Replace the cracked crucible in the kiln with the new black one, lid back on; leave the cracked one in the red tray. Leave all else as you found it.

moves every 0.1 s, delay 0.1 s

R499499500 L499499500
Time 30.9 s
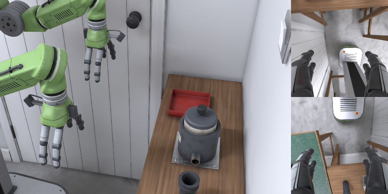C538 R452671424500600500528500596126t518426647i518574647m482574647r482426647e379630433 L469665511500600500471500404126t518574647i518426647m482426647r482574647e398629528

B504501501
B513504504
B525509507
B536513510
B545517513
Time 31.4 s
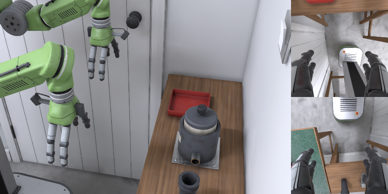C538 R458670425501600500527500596126t518426647i518574647m482574647r482426647e385630433 L474664513501600500472501404126t518574647i518426647m482426647r482574647e403629528

B551519515
B552519515
L499500501 B549517514
B543515512
B534512509
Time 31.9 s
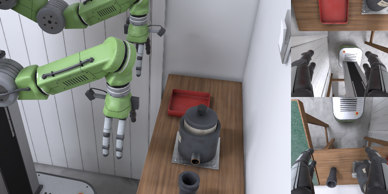C538 R493671433500600500522500598126t518426647i518574647m482574647r482426647e415630437 L504666522499600500477500403126t518574647i518426647m482426647r482574647e429629532

B523508507
B511504504
hold
hold
hold
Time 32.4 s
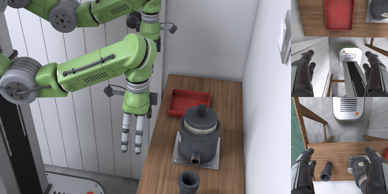C538 R501670436500600500520500598126t518426647i518574647m482574647r482426647e427630439 L511666525500600500479500402126t518574647i518426647m482426647r482574647e439629535

hold
hold
hold
hold
hold
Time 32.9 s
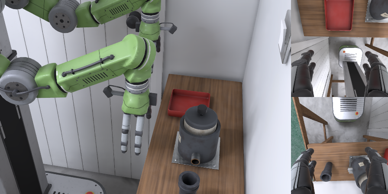C538 R502671436500600500520500598126t518426647i518574647m482574647r482426647e428630439 L511666524500600500479500402126t518574647i518426647m482426647r482574647e439629535

R497499500
R499499500t500502500i500499500m500499500r500501500
R505497503t500507500i500493500m500493500r500507500
R512493506t500512500i500488500m500488500r500512500
R523487512t500511500i500489500m500489500r500511500
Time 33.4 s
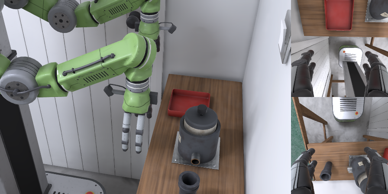C538 R503670436500600500520500598122t518431647i518569647m482569647r482431647e428630439 L511665524500600500479500402126t518574647i518426647m482426647r482574647e439629535

R533481517t500509499i500490499m500490499r500510499
R539478521t500506500i500489500m500489500r500511500
R542477523t500505500i500489500m500489500r500511500
R543480523t500505500i500488500m500488500r500512500e544479510
R542485523t500506500i500489500m500489500r500511500e542480510
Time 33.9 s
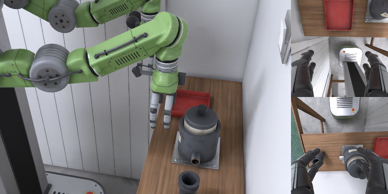C538 R523660446500600499520501598092t518444647i518552647m482552647r482448647e447622441 L511665524500600500479500402126t518574647i518426647m482426647r482574647e439629535

R543491523t500508500i500489500m500489500r500511500e541483512
R545494524t500508500i500488500m500488500r500512500
R541497521t500509500i500488500m500488500r500512500
R533498517t500509500i500488500m500488500r500512500
R522500511t500509500i500495500m500495500r500505500
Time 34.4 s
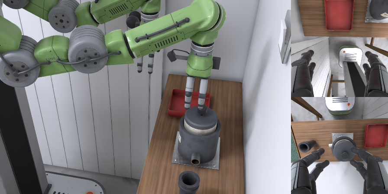C538 R546657458499600499520501598063t518456647i518535647m482535647r482465647e470612447 L511665525500600500479500402126t518574647i518426647m482426647r482574647e439629535

R513499506t500511500i500495500m500495500r500505500
R504500502i500499500m500499500r500501500
R500500500t500503499i500491498m500491498r500509498
Rt500501500i500499500m500499500r500501500
Rt500501500i500498500m500498500r500502500
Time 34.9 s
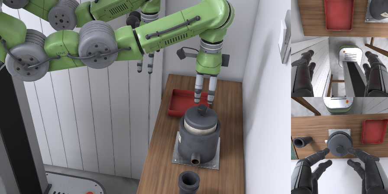C538 R551657461500600500520500598043t518467646i518526646m482526646r482474646e476610449 L511665525500600500479500402126t518574647i518426647m482426647r482574647e439629535

Rt500508499i500492498m500492498r500508498
Rt500503500i500502500m500502500r500498500
Rt500502500
hold
hold
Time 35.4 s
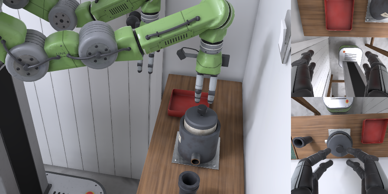C538 R551657461500600500520500598039t518471646i518527646m482527646r482473646e476610449 L511665525500600500479500402126t518574647i518426647m482426647r482574647e439629535

hold
R498499499
hold
R498499499
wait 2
R498507500t500504500i500496500m500496500r500504500
R498517500i500495500m500495500
R498525500t500504500r500505500
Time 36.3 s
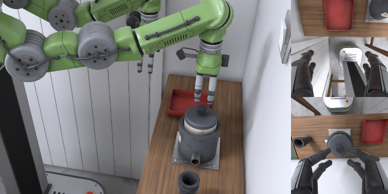C538 R551658461501600500520500598040t518472646i518528646m482528646r482472646e476611449 L511665525500600500479500402126t518574647i518426647m482426647r482574647e439629535

R499527500t500504500i500495500m500495500r500505500
R499524500t500504500i500496500m500496500r500504500
R499516500t500504500i500496500m500496500r500504500
R498508499t500504500i500496500m500496500r500504500
Rt500504500i500496500m500496500r500504500
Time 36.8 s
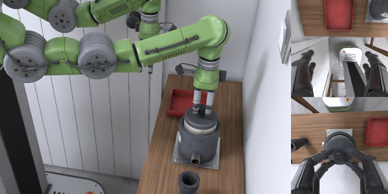C538 R551670461500600500520500598026t518479646i518521646m482521646r482479646e475618449 L511665524500600500479500402126t518574647i518426647m482426647r482574647e439629535

Rt500504500i500496500m500496500r500504500
Rt500504500i500496500m500496500r500504500
R499500500t500504500i500496500m500496500r500504500
Rt500504500i500496500m500496500r500504500
Rt500504500i500495500m500495500r500504500
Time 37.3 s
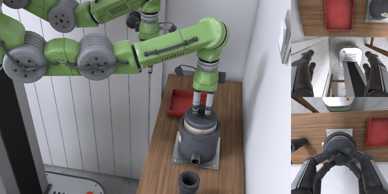C538 R551671461501600500520500598014t518485646i518515646m482515646r482485646e475618449 L511665525500600500479500402126t518574647i518426647m482426647r482574647e439629535

Rt500504500i500495500m500495500r500504500
Rt500504500i500495500m500499500r500505500
Rt500504500i500495500m500501500r500502500
Rt500505500i500494500r500499500
Rt500505500i500494500r500499500
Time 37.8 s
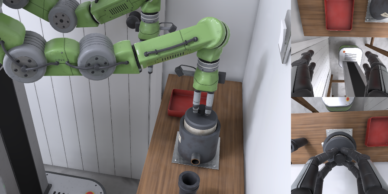C538 R551671461501600500520500598004t518490647i518511647m482513647r482488647e475618449 L511665525500600500479500402126t518574647i518426647m482426647r482574647e439629535

Rt500503498i500494497m500495498r500505498
Rt500508495i500486492m500486494r500515494
Rt500511493i500481489m500481491r500520491
Rt500511495i500482491m500482492
hold
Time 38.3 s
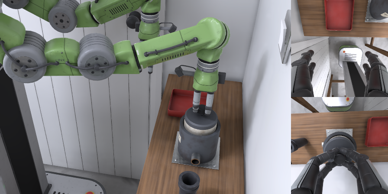C538 R551671461500600500520500598000t519494645i518507646m482510645r482490646e475619449 L511666525500600500479500402126t518574647i518426647m482426647r482574647e439629535

hold
R498497500
hold
hold
hold
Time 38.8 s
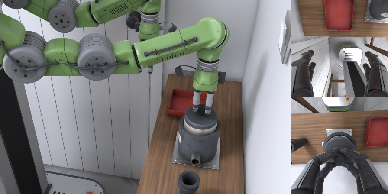C538 R550671461501600500520500598000t519495645i518507646m482509645r482491646e474619449 L511665525500600500479500402126t518574647i518426647m482426647r482574647e439629535

R499490499
R499482499
R498476499
R495475497t499510495i500482491m500484493r500518492
R488478489t499512494i500480489m500482491r500520490
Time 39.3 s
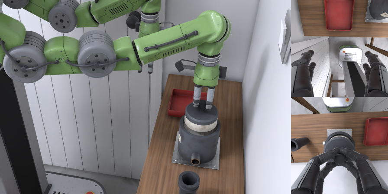C538 R550665461501600500520500598000t519495645i518507646m482509645r482491646e475616449 L511666524500600500479500402126t518574647i518426647m482426647r482574647e439629535

R479484480t499513493i500478488m500479490r500523488
R472490473t499514493i500477487m500478489r500524488
R468495469
R466501469i500476487
R467507473
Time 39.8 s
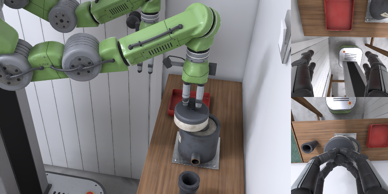C538 R539658450501600500520500598000t519495645i518507646m482508645r482492646e465617444 L511665525500600500479500402126t518574647i518426647m482426647r482574647e439629535

R468514478
R470520481e472514492
R473527484e473516494
R477531485e477519495
R483536485
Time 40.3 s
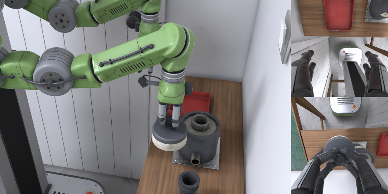C538 R524667439501600500520500598000t519495645i518506646m482508645r482492646e449625439 L511665524500600500479500402126t518574647i518426647m482426647r482574647e439629535

R489539485
R495543485
R498545486
R499538490
R499528494
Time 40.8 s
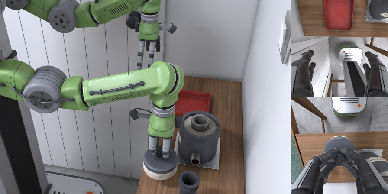C538 R519689431500600500520500598000t519495645i518506646m482508645r482492646e443637437 L511665524500600500479500402126t518574647i518426647m482426647r482574647e439629535

R500517498
R499510500
R499504500
R499500500
hold
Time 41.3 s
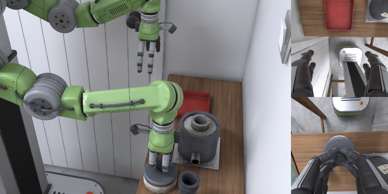C538 R519699429500600500520500598000t519495645i518506646m482508645r482492646e442641436 L511665524500600500479500402126t518574647i518426647m482426647r482574647e439629535

hold
Rt499510494i500481489m500483491r500518490 L503500494500501500500t500494500i500506500m500506500r500494500
R499499500t499491500i500503498m500503499r500498498 L508501486500502500500t500489500i500511500m500511500r500489500
Rt499473502i500528501m500527502r500473501 L514502476500504500500t500488500i500512500m500512500r500488500
Rt499467502i500537501m500535501r500465501 L519502467500505500500t500491500i500511500m500511500r500489500
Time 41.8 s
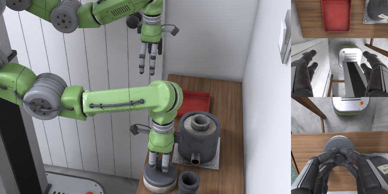C538 R519699429501600500520500598000t519492645i518507645m482509645r482490645e442641436 L513666520500600500477500403115t518566647i518434647m482434647r482566647e441629534

Rt500466500i500539500m500536500r500464500 L523502461500506499500t500494500i500511500m500511500r500489500
R499498500t500482499i500520499m500519499r500481499 L525502458500507499500t500495500i500511500m500511500r500489500
R499491500t500493500i500507500m500506500r500494500 L526501456499507499500t500495500i500511500m500511500r500489500
R499482500e501496500 L527500456499507499500t500493500i500510500m500510500r500490500e532489480
R501470497i500499500r500501500e502497500 L527500456499507499500t500492500i500504500m500504500r500496500e531482478
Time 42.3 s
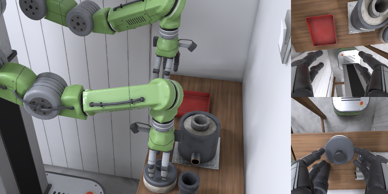C538 R519696429501600500520500598074t518455647i518545647m482545646r482455647e442640436 L527667499499600501466501406089t518555647i518450647m482450647r482549647e456628526

R505462493i500499500e505497499 L527500457499507499500t500492500i500504500m500504500r500496500e530481477
R510465487 L527501457499507499500t500501500i500502500m500502500r500498500e531485475
R516472481 L527502457499507499500t500499500i500510499m500510499r500490499e532490474
R522482473 L527504457499507499500i500501500m500501500r500499500
R526491468 L525507460499507499500t500494500
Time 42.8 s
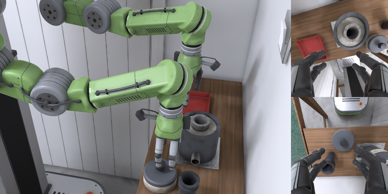C538 R524680422501600500520500598072t518456647i518544647m482544647r482456646e448635434 L541669475499600501454500411075t518549647i518459646m482459646r482541646e473619513

R526497471 L520507468499506498500
R522500477 L514507476499504498500
R514501485 L508505485
R507501492 L504503492499501499500
R502500497 L501501498
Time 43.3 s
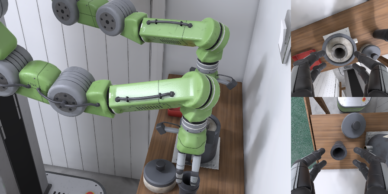C538 R536680409500600500520500598072t518456647i518544647m482544647r482456646e461629427 L550673461499600501447500415072t518544647i518456647m482456647r482544647e484614502

hold
hold
hold
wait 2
R499499501
R500500502 L498498502
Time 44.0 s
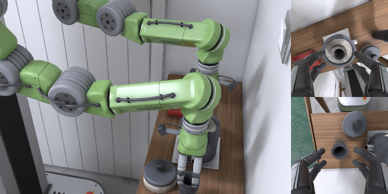C538 R536680409500600500520500598072t518456647i518544647m482544647r482456646e462629427 L550673460500600500447500415072t518544647i518456647m482456647r482544647e485614502

hold
L499499502
hold
hold
R499506501t500502500i500497500m500497500r500503500 L499506501t500498500i500502500m500502500r500498500
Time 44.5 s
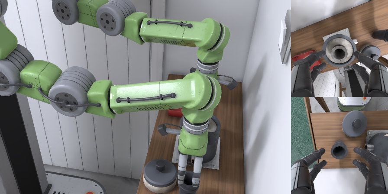C538 R537680409500600500520500598072t518456647i518544647m482544647r482456646e462629427 L550673461500600500447500415072t518544647i518456647m482456647r482544647e485614502

R499513500t500505500i500495500m500495500r500505500 L500514502t500496500i500505500m500505500r500495500
R499518500r500505500 L500520502t500496500
R500520500t500505500i500495500m500495500r500505500 L499521502t500495500i500505500m500505500r500495500
R500518500t500505500i500495500m500495500r500505500 L499519501t500495500i500505500m500505500r500495500
R499513501t500505500i500495500m500495500r500505500 L499514501t500495500i500505500m500505500r500495500
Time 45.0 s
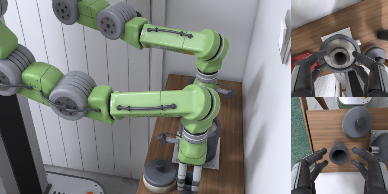C538 R537689409500600500520500598061t518461647i518539647m482539647r482461646e462633427 L550682461500600500447500415062t518539647i518461647m482461647r482539647e485618502

R498506501t500505500i500495500m500495500r500505500 L499507501t500495500i500505500m500505500r500495500
R498502501t500506500i500495500m500495500r500505500 Lt500495500i500505500m500505500r500495500
Rt500506500i500495500m500495500r500505500 Lt500494500i500505500m500505500r500495500
Rt500506500i500495500m500495500r500505500 Lt500494500i500505500m500505500r500495500
Rt500506500i500495500m500495500r500505500 Lt500494500i500506500m500506500r500494500
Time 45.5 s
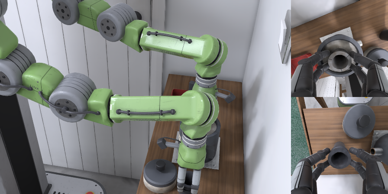C538 R537692409500600500520500598046t518470647i518532647m482532647r482468646e461634427 L551684461500600500447500415047t518531647i518468647m482468647r482532647e485619502

Rt500501500i500495500m500499500r500501500 Lt500500499i500506500m500506500r500494500
Rt500504499i500496499m500495499r500504499 Lt500496499i500505499m500505499r500495499
Rt500511497i500486496m500485496r500514497 Lt500488497i500514496m500515496r500486496
Rt500518494i500477492m500476492r500523493 Lt500481494i500523492m500523492r500476492
Rt500520493i500475491m500473491r500526491 Lt500480494i500526491m500526491r500474491
Rt500518494r500525492
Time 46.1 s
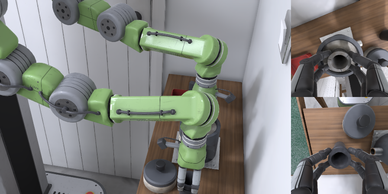C538 R537692409500600500520500598039t519473647i518528646m482530646r482471646e461634427 L551685461500600500447500415040t519528646i518472646m482472647r482528646e485619502

R499498501i500476492
hold
Lt499482494
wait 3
L498498501
R499497500
hold
R499498501
hold
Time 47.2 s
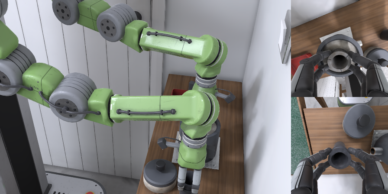C538 R537691409500600500520500598038t519474646i518528646m482530646r482471646e462634427 L550685461500600500447500415040t519527646i518472646m482472646r482528646e485619502

L499494501
L499487501
L499476501
L498466501
L498460501
L498460501
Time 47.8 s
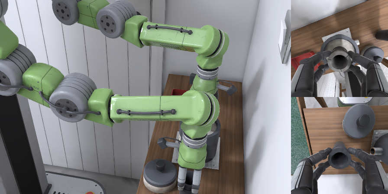C538 R537691409500600500520500598038t519474646i518528646m482530646r482471646e462634427 L551675461500600500447500415040t519527646i518472646m482472646r482528646e484615502

R498494501 L499465503
R499488501 L500472507e504488501
R500479504 L499478518
R501470511 L499481531
R503463519 L499485540
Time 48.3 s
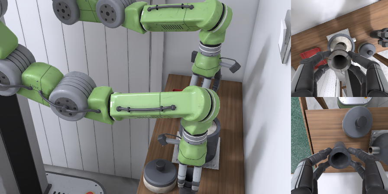C538 R537687409501600500520500598038t519474646i518528646m482530646r482471646e462632427 L551659464500600500447500415040t519527646i518472646m482472646r482528646e484608504

R506459527 L499490543
R507459533 L499498543
R508460535 L498505540
R508464535 L497513538e494515518
R508468536 L497520538e493520518
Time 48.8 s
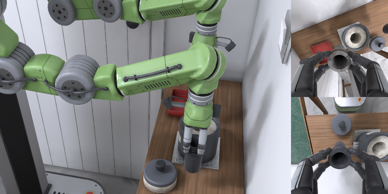C538 R541667423501600499520500598038t519474646i518528646m482530646r482471646e466623432 L551656486500600500447500415040t519527646i518472646m482472646r482528646e481610515

R507474537 L496526539e492523518
R506478537 L496531540
R505486536 L495534538
R506493536i501476493m501474492r501525492 L495534534
R507501535i501476493m501474492r501525492 L496529527
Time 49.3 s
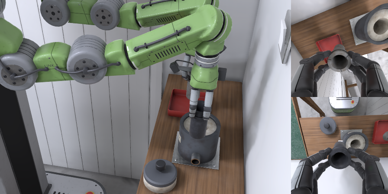C538 R545654443500600499520500598038t519474646i518528646m482530646r482471646e471614441 L550671506500600500447500415040t519527646i518472646m482472646r482528646e476622525

R508505535i501476493m501474492r501525492 L497519518
R507508530i501476493m501474492r501525492e508498514 L498510510
R505508522t499517494i501476492m501474492r501525492e506499510 L498503504e501500501
R502505512i501476492m501474492r501525492 L498500500
R499501504i501476492m501474492r501525492
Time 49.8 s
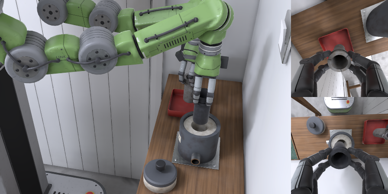C538 R550658460500600499520501598038t519474646i518528646m482530646r482471646e476614449 L549681516500600500447500415040t519527646i518472646m482472646r482528646e473627529

Ri501476492m501474492r501525492
Ri501476492m501474492r501525492
Ri501476492m501474492r501525492
Ri501476492m501474492r501525492
Ri501476492m501474492r501525492
R498499498i502476492m501474492r501525492 L498499498
Ri502476492m502474492r502525492
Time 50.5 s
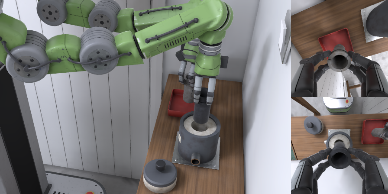C538 R550658461500600500520500598038t519474646i518528646m482530646r482471646e476614450 L549681515500600500447500415040t519527646i518472646m482472646r482528646e473627528

Ri502476492m502474492r502525492
R498499499i502476492m502474492r502525492
Ri502476492m502474492r502525492
R498500500i502476492m502474492r502525492 L499499501
R499506500t499517495i502476492m502474492r502525492 L501500504
R499513499i502476492m502474492r502525492 L503503508
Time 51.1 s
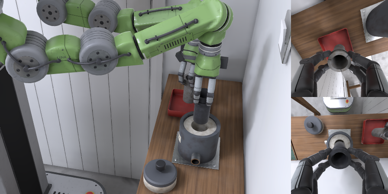C538 R550659461500600500520500598038t519474646i518528646m482530646r482471646e476615449 L549681515500600500447500415040t519527646i518472646m482472646r482528646e473627528

R499516499i502476492m502474492r502525492 L503511508
R498517499i502476492m502474492r502525492 L502517506
R498520500i502476492m502474492r502525492 L500517503
R498523499i502476492m502474492r502525492 L499513501
R498526499i502476492m502474492r502525491e500506499 L499509500e502510500
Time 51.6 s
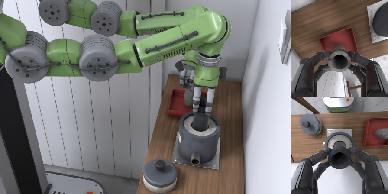C538 R550668461500600500520500598038t519473646i518528646m482530646r482471646e475620449 L551688519499600500447500415040t519527646i518472646m482472646r482528646e474630529

R498529499i502476492m502474492r502525491 L498506499
R498526499i502476492m502474492r502525491 L498502499
R498520499i502476492m502474492r502525492
R498513499i502476492m502474492r502525492
R498508500i502476492m502474492r502525492
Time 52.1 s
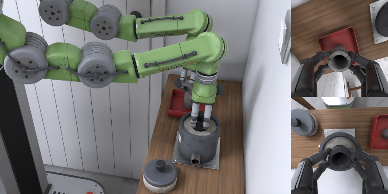C538 R550682461500600500520500598039t519473646i518528646m482530646r482471646e474625449 L551691519500600500447500415040t519527646i518472646m482472646r482528646e474633530

R499503500i502476492m502474492r502525492
Ri502476492m502474492r502525492
R499500499i502476492m502474492r502525492
Ri502476492m502474492r502525492
Rt499513497i501481495m501480495r501519495 L500501499t499487496i501519494m501519494r501481494
Rt500504499i500493499m500493499r500507499 L500500499t500496499i500507499m500507499r500493499
Rt500499500i500501500m500501500r500499500 Lt500501500i500499500m500499500r500501500
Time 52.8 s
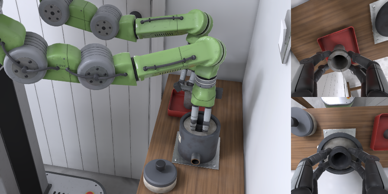C538 R550684461501600500520500598039t519473646i518528646m482530646r482471646e474626449 L551691519500600500447500415040t519527646i518472646m482472646r482528646e474633529

Rt500499500i500501500m500501500r500499500 Lt500501500i500499500m500499500r500501500
Rt500499500i500502500m500502500r500499500 Lt500501500i500498500m500498500r500501500
Rt500498500i500502500m500502500r500498500 Lt500502500i500498500m500498500r500502500
R498498500t500493500i500505500m500505500r500495500 L498498500t500506500i500495500m500495500r500505500
R498490500t500491500i500507500m500507500r500492500 L499491500t500513500i500488500m500488500r500512500
R498482499t500493500i500505500m500505500r500494500 L498482500t500510500i500490500m500491500r500510500
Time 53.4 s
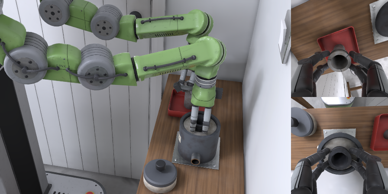C538 R550684461500600500520500598050t519467647i518533646m482535647r482467646e474626449 L551691518500600500447500415050t519533647i518467647m482467647r482533647e474633529

R494480495t500497500m500501500r500498500e499498498 L494470501i500494500
R488480490e496504495 L490461502t500501500r500502500
R478482479 L486457503
R469486469 L483459504
R463494463 L485467503
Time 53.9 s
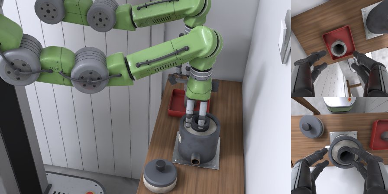C538 R544674455501600500520500598058t519463647i518537646m482538647r482463646e470627447 L547673520501600500447500415066t519541647i518459647m482459647r482541647e471626530

R462502460e484508490 L490478501e499492500
R462514460 L495489500
R464522462
R469523469
R476519477
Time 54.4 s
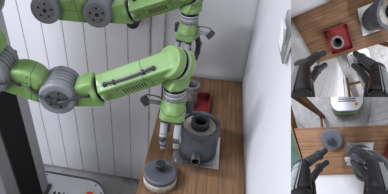C538 R525679435501600500520500598058t519463647i518537646m482537647r482463646e451637438 L543665520500600500447500415066t519541647i518459647m482459647r482541647e469622531

R484514485
R490509492
R495503497
hold
hold
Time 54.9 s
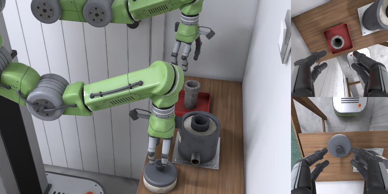C538 R519685429501600500520500598058t519463647i518537646m482537647r482463646e444641436 L543665520500600500447500415066t519541647i518459647m482459647r482541647e469621531

R499500500
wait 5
R500499501
hold
hold
hold
